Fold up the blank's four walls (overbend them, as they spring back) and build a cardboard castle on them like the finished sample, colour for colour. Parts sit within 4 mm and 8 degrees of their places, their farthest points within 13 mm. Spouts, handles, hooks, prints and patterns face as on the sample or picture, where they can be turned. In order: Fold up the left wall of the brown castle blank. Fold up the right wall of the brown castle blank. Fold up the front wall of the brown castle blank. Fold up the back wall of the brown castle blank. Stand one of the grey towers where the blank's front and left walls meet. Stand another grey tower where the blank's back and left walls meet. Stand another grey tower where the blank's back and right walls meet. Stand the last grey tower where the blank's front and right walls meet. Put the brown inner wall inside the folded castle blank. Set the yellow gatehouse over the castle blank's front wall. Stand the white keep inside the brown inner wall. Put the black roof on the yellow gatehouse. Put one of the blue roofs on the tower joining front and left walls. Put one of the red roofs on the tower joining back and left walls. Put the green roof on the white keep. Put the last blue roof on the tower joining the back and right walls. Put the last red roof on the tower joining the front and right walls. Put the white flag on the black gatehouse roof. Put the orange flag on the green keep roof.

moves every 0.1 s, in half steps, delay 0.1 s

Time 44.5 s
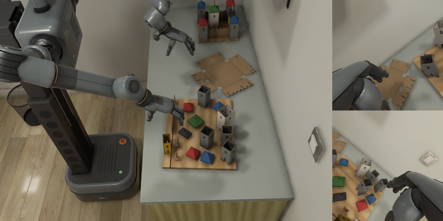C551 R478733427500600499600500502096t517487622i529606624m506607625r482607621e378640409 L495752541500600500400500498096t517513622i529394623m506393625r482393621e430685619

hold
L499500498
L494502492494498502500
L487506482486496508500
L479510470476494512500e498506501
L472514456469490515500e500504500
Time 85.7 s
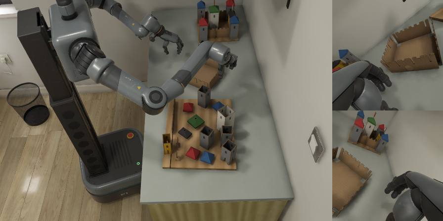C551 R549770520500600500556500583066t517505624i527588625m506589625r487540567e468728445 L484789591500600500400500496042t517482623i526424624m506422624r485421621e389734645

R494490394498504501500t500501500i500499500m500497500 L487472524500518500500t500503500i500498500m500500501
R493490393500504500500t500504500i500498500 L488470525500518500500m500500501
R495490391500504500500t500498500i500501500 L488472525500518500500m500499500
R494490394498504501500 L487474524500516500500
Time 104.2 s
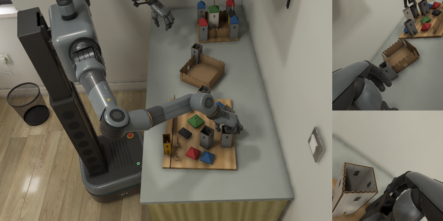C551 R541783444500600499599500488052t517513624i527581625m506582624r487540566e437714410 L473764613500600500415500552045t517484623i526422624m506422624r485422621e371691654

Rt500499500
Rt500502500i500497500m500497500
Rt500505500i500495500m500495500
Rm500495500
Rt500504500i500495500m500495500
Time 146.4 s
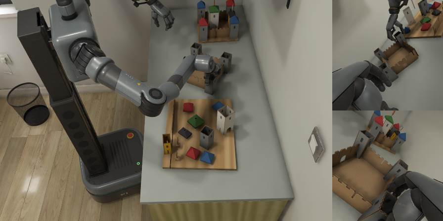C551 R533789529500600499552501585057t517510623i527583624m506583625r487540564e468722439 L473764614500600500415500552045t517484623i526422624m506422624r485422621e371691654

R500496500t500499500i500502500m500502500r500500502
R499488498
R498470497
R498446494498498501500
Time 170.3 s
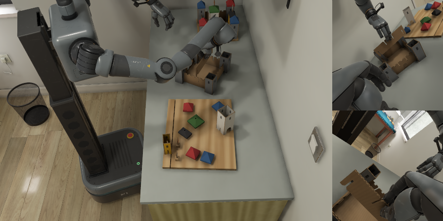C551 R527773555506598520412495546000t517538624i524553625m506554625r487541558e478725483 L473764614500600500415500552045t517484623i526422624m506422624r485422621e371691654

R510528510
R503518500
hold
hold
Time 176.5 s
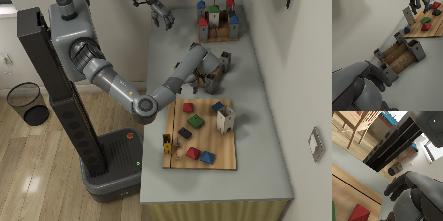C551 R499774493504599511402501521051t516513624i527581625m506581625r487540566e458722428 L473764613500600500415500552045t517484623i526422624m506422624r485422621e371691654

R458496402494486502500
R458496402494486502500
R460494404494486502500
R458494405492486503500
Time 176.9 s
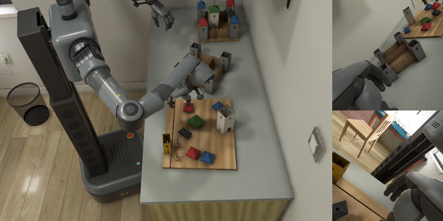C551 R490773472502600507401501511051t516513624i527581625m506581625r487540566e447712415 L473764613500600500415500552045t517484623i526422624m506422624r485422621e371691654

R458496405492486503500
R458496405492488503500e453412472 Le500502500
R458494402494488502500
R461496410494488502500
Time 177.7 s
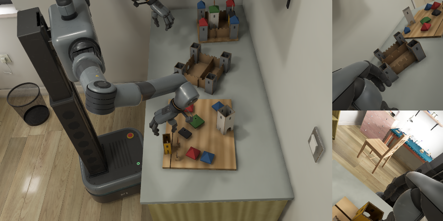C551 R475773440500600499400500495051t516513624i527581625m506581625r487540566e433681410 L473764613500600500415500552045t517484623i526422624m506422624r485422621e371691654

hold
hold
hold
R501506502
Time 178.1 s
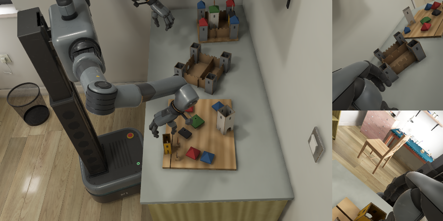C551 R475774439500600499400500495051t516513624i527581625m506581625r487540566e433681410 L473764613500600500415500552045t517484623i526422624m506422624r485422621e371691654

R503516500t500502500i500498500m500498500
R503530500t501505499m500498499
R502538499498502501500t500502500m500498500
R502540499i500499500m500499500
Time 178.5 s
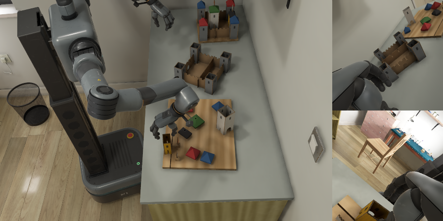C551 R475779439500600499400500496047t517516623i527579625m506579624r487540566e434686409 L473764614500600500415500552045t517484623i526422624m506422624r485422621e371691654

R500536500500500500500t500502500i500497500m500498500
R500530503t500502500i500499500m500499500
R498520501t500506499i500497500m500497499r500500498
R500510500t500501500i500499500m500499500r500500501
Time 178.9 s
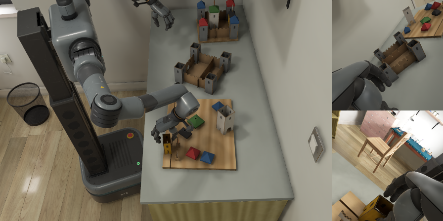C551 R475786439499600499400499496042t517518624i526577625m506577624r487540566e434695408 L473764614500600500415500552045t517484623i526422624m506422624r485422621e371691654

Rt500504500i500497500m500498500r500500499
Rt500499500i500499500r500500501
Rt500499500i500499500
hold
Rt500502500i500497500m500498500
Rt500504500i500495500m500495500
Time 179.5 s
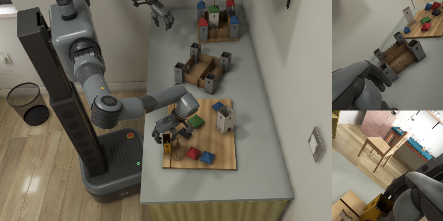C551 R475787439499600499400499496040t517519623i526575625m506575624r487540566e434696408 L473764614500600500415500552045t517484623i526422624m506422624r485422621e371691654

Rt500504500
Rt500504500i500495500m500495500
Rt500499500i500495500m500495500
Rt500501500i500499500m500499500
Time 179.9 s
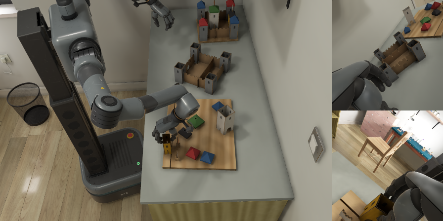C551 R475787439499600499400499496031t517522624i526570625m506570625r487540566e434696408 L473764613500600500415500552045t517484623i526422624m506422624r485422621e371691654

Rt501506499i500499499m500499499r500500499
Rt501511498i500498499m500499499r500500497
Rt501511498i500496499m500497499
R500494500i500495499m500495499r500500497
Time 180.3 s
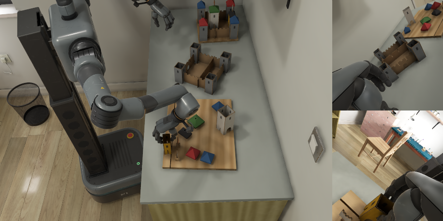C551 R475787439499600499400499496029t517524623i526570624m506570624r487540564e434696408 L473764613500600500415500552045t517484623i526422624m506422624r485422621e371691654

R500488500i500494499r500500497
R500478500t500509498r500500497
R500474500r500500497
R500476500
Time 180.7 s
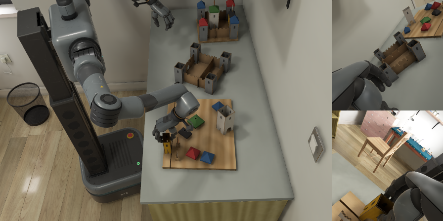C551 R475784439499600499400499496028t517524623i525569624m506569624r487540561e434693408 L473764613500600500415500552045t517484623i526422624m506422624r485422621e371691654

R500484500r500501497
R500492500
hold
Rt501509498m500495498r500501499
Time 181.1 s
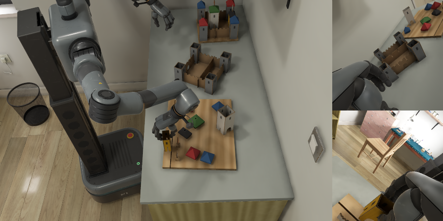C551 R475780439499600499400499496027t516525623i525568624m506569624r487541558e434690408 L473764614500600500415500552045t517484623i526422624m506422624r485422621e371691654

hold
R499498498
R500488500
R500478503
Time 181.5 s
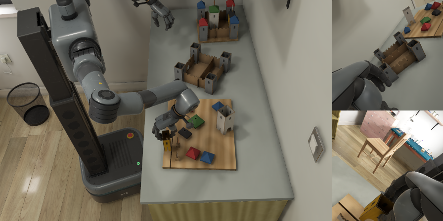C551 R475780439499600499400499496027t516525623i525568624m506568624r487542557e434689409 L473764613500600500415500552045t517484623i526422624m506422624r485422621e371691654

R501462509500502500500
R505450521
R510446546500506500500
R514454573500510500500
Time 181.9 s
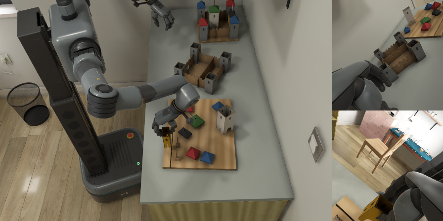C551 R476771442500600499400500497027t516525623i525568624m506568624r487542557e434684410 L473764613500600500415500552045t517484623i526422624m506422624r485422621e371691654

R520470591501512502500
R523484599501512502500
R523490603500514500500
R523492606500514500500e557570533
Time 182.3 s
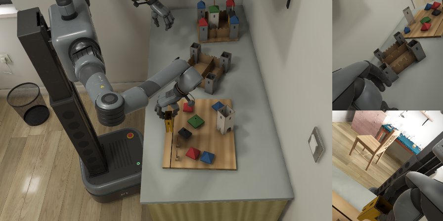C551 R481765462499600499400499506027t516525623i525568624m506568624r487542557e442703411 L473764613500600500415500552045t517484623i526422624m506422624r485422621e371691654

R522492604500514500500e560548541
R522490604500514500500e559540546
R523490606503514500500e560526551
R522490604503514500500e560520558
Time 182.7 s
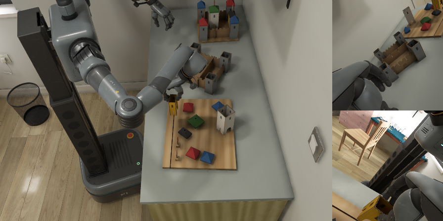C551 R485764482499600498401499515027t516525623i525568624m506568624r487542557e452711419 L473764614500600500415500552045t517484623i526422624m506422624r485422621e371691654

R522490604502514499500e555526561
R522490604502514499500e551526567
R522490604502514499500e548526572
R523490603500514500500e543522575
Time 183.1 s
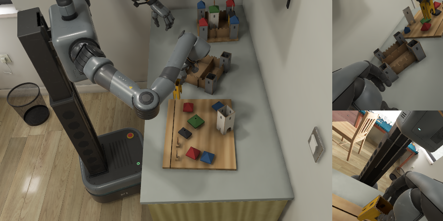C551 R491762507498600499404499526027t516525623i525568624m506568624r487542557e468717436 L473764613500600500415500552045t517484623i526422624m506422624r485422621e371691654

R523490603500514500500e541516579
R523490603502514499500e536508580
R522490602502514499500
R522490604502514499500
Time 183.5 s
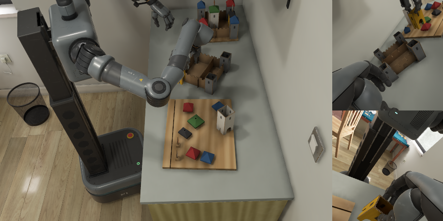C551 R496759530498600498407499536027t516525623i525568624m506568624r487542557e476719454 L473764614500600500415500552045t517484623i526422624m506422624r485422621e371691654

R523490606502514499500
R523490603502514499500t502509498m500496499r500501499
R523494603502514499500
R524500600502512499500
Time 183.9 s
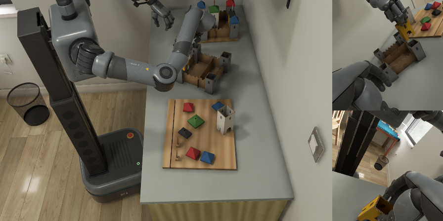C551 R501757552498600498411499545027t517525623i525568624m506568624r486543556e480718474 L473764614500600500415500552045t517484623i526422624m506422624r485422621e371691654

R519518587502512499500
R518536571503510498500
R512552545503506498500
R509556523502504499500
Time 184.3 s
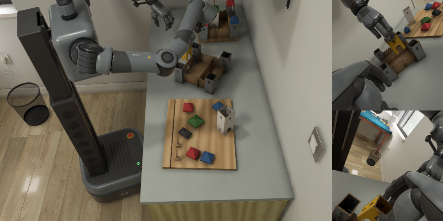C551 R505761569498600498414499552027t517525623i525569624m506568624r486543556e480717488 L473764614500600500415500552045t517484623i526422624m506422624r485422621e371691654

R506548508
R503532500e498504501
R500516497e501500494
hold
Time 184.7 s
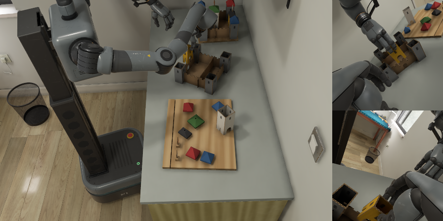C551 R506771572498600499415499553027t517525623i525569624m506568624r486543556e478720492 L473764614500600500415500552045t517484623i526422624m506422624r485422621e371691654

hold
R500500500
hold
R500504500502498499500
R498510501503496498500
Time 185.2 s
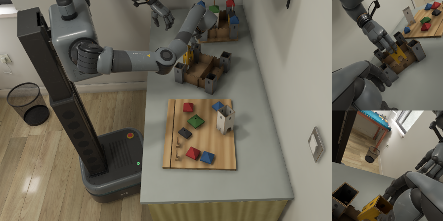C551 R506771572498600499415499553027t517525623i525569624m506568624r486543556e478720492 L473764614500600500415500552045t517484623i526422624m506422624r485422621e371691654

R498516501503496498500
R498516501504496499500
R500516500
R500518500500498500500
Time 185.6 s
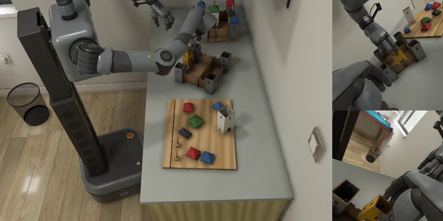C551 R506774572499600501414499551027t517525623i525569624m506568624r486543556e478721492 L473764614500600500415500552045t517484623i526422624m506422624r485422621e371691654

R500522500
R500526500
R500532500
R500534500
